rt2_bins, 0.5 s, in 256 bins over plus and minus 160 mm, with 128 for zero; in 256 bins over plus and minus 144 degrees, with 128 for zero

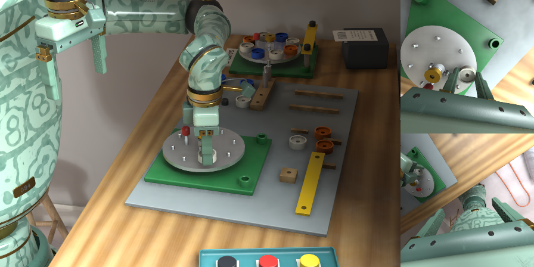R 349 12 294, 0 0 -100, 0 -100 0, 110. L 474 219 71, -1 0 -100, 57 -82 0, 37. Base. Camera 1135 -722 794, -50 70 -51, 82 57 -4

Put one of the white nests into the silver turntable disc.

0 128 128 128 128 128 128 0 127 127 122 128 128 128 189 128 128 128
